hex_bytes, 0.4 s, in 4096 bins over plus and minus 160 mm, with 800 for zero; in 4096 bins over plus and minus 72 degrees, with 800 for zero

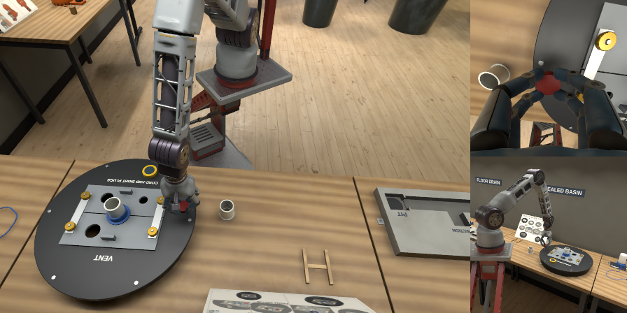R -139 718 423, 1 100 0, -99 1 -11, 13, tips 20 -14 145, 18 15 145, -18 15 145, -18 -16 145. Base. Camera 836, 2 75 66, 100 -3 0

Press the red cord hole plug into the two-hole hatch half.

635C6F782801800A0FFFF800800800800800800800800800800800800800800800
